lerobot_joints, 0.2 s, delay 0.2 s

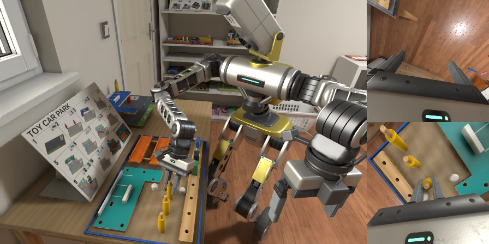R joints 75 14 -82 80 -123 78 56, 553 -11 50, 37 7 -93, 17 -98 0, 21. L joints 109 46 -96 66 99 -102 68, 531 348 240, 0 0 -100, -75 66 0, 110. Torso joints 285. Base. Camera 901 355 613, -64 -57 -51, -67 74 2
{"right_j1.pos": 74.8, "right_j2.pos": 14.2, "right_j3.pos": -82.4, "right_j4.pos": 79.6, "right_j5.pos": -123.4, "right_j6.pos": 78.1, "right_j7.pos": 56.1, "right_grip.pos": 19, "left_j1.pos": 108.7, "left_j2.pos": 46.3, "left_j3.pos": -96.3, "left_j4.pos": 65.6, "left_j5.pos": 99.0, "left_j6.pos": -101.7, "left_j7.pos": 68.5, "left_grip.pos": 100, "t1.pos": 284.9, "forward.pos": 0.0, "left.pos": 0.0, "turn_left.pos": 0.0}

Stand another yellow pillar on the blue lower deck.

{"right_j1.pos": 75.8, "right_j2.pos": 14.7, "right_j3.pos": -81.8, "right_j4.pos": 80.7, "right_j5.pos": -122.5, "right_j6.pos": 79.4, "right_j7.pos": 56.1, "right_grip.pos": 0, "left_j1.pos": 108.7, "left_j2.pos": 46.4, "left_j3.pos": -96.3, "left_j4.pos": 65.7, "left_j5.pos": 99.0, "left_j6.pos": -101.7, "left_j7.pos": 68.5, "left_grip.pos": 100, "t1.pos": 284.9, "forward.pos": 0.0, "left.pos": 0.0, "turn_left.pos": 0.0}
